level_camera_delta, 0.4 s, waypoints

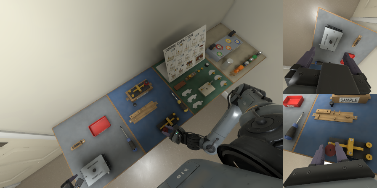R 166 877 80, -56 74 36, 55 0 84, 36. L -298 736 -200, 0 99 14, -69 -10 71, 94. Base. Head -36 69. Camera 955, 0 93 36, 100 0 0

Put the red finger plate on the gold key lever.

R487502509500500500491 L500500500 B500500500 E501500
